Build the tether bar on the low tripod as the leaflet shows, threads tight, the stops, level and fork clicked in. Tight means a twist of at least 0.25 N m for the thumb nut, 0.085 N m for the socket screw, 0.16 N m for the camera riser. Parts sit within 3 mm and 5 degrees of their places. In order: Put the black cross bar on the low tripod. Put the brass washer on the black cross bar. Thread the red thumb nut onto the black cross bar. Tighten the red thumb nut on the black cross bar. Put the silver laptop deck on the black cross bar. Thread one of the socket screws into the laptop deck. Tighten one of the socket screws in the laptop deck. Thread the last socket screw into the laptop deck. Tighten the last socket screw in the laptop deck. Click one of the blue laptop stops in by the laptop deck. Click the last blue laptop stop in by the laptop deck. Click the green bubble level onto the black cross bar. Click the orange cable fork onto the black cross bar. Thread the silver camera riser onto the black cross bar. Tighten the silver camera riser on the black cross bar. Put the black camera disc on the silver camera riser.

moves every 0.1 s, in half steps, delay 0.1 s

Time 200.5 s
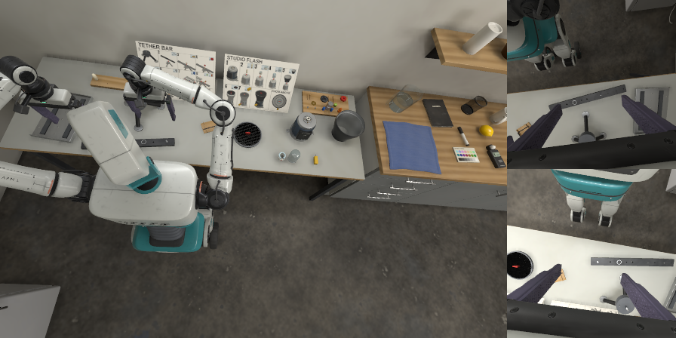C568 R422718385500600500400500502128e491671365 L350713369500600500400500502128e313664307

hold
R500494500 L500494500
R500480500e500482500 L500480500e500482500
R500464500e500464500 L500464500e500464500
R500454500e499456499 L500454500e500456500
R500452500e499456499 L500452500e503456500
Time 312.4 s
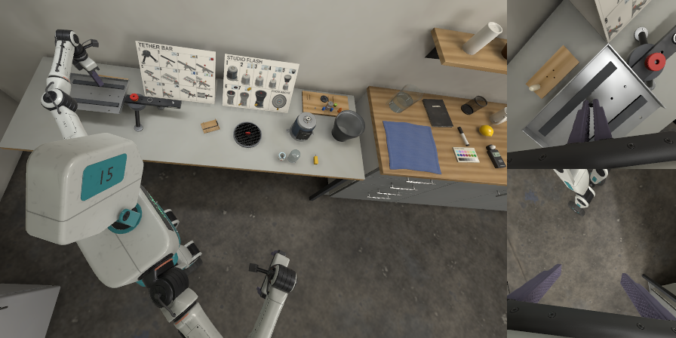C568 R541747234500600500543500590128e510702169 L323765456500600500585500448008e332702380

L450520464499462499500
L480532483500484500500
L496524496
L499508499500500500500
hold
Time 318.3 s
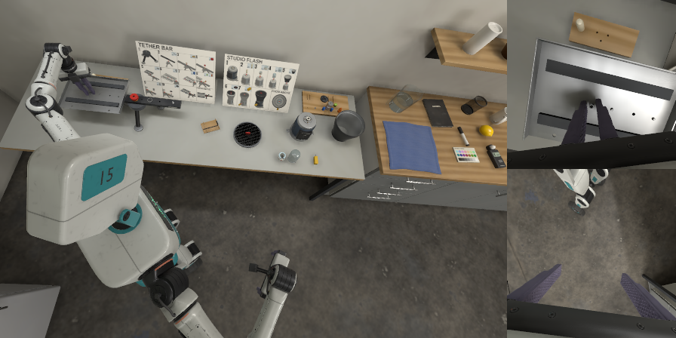C568 R541747234500600500543500590128e510703170 L314774450500600500594500535019e328702376

L500500500499412501500
L500500500499396501500
L500500500500394500500
L500500500500392500500
L500498500501392501500
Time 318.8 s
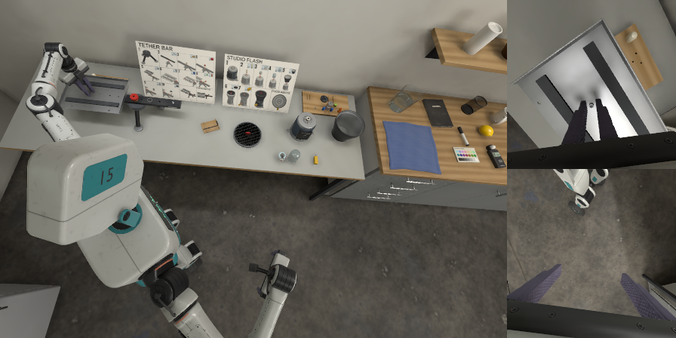C568 R541747234500600500543500590128e510703170 L313774450500600499537501593019e328702376

L501500501501392501500
L500500500500392500500e497506500
L500500500500392500500
L500500500500394500500
L500500500500394500500
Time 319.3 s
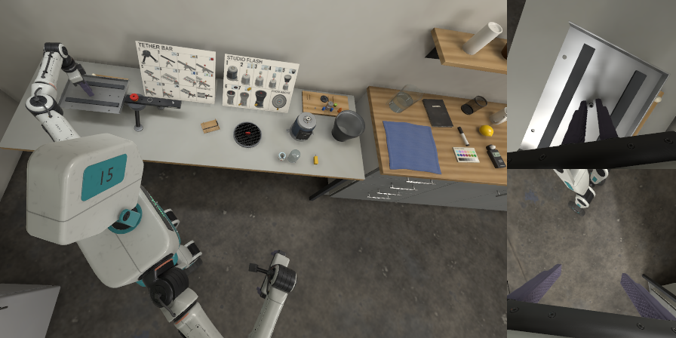C568 R541747234500600500543500590128e510703170 L313774450500600500432500573019e328702376

L500498500500392500500
L500500500500392500500
L500500500500392500500
L500500500500392500500
L501500499500394500500
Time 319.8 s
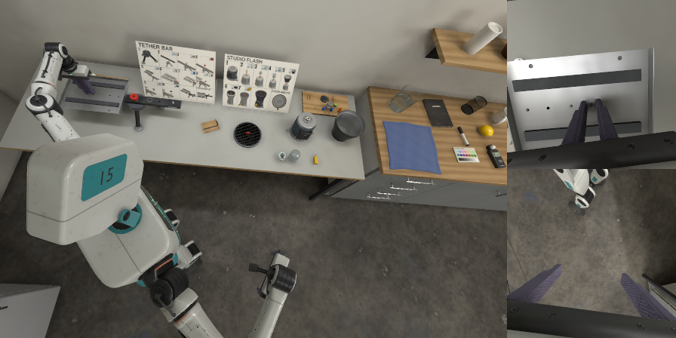C568 R541747234500600500543500590128e510703170 L313774450500600500401500489019e328702376

L500500500500394500500
L500498500500392500500
L500500500500392500500
L500500500500392500500
L500500500500392500500
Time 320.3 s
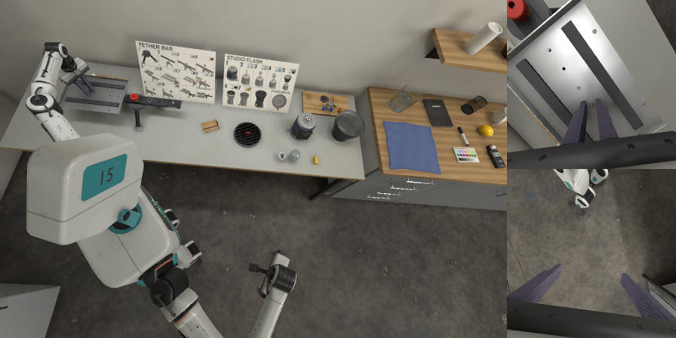C568 R541747234500600500543500590128e510703170 L313774450500600500458499409019e328702376

L500500500500394500500e496504498
L500498500500394500500
L500498500500392500500
L500500500501392501500
L500500500501392501500
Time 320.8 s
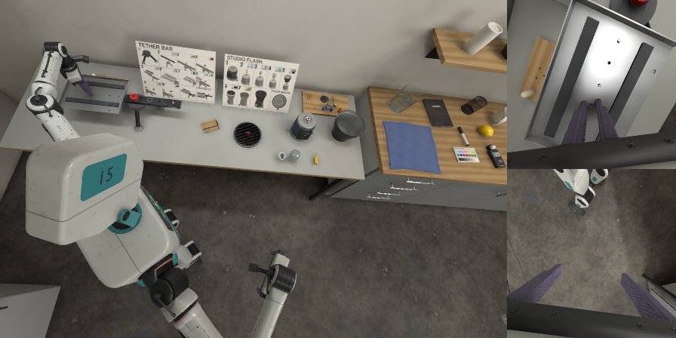C568 R541747234500600500543500590128e510702169 L313774450500600500564500423019e328702376

L500500500500392500500
L500500500500400500500
L500500500500440500500
L500500500500480500500
hold
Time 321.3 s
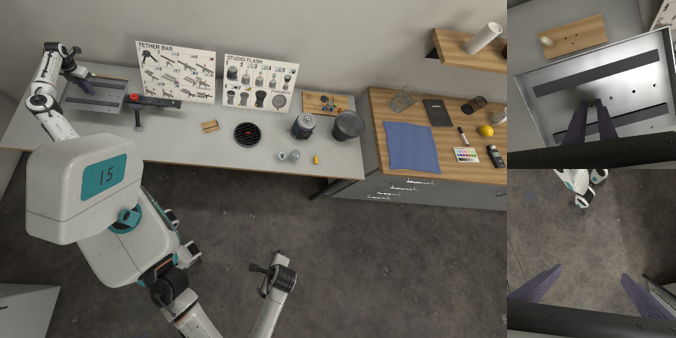C568 R541747234500600500543500590128e510702169 L313774450500600500598500481019e328702376

L500500500500500500481
hold
hold
hold
hold
hold
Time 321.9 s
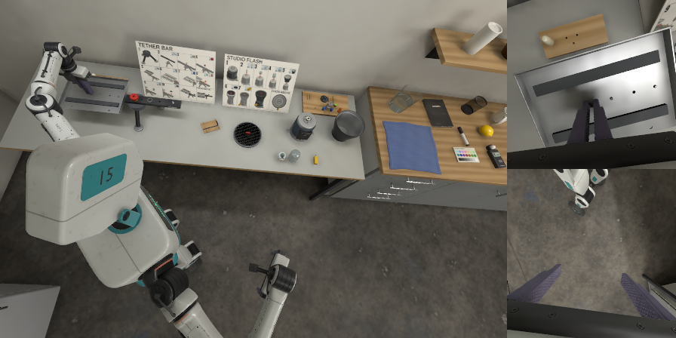C568 R541747234500600500543500590128e510702169 L313774450500600500598500482009e328702376

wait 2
L500500500500546500500
L500500500500592500500
L500500500500606500500
L500500500500606500500
L500500500500608500500
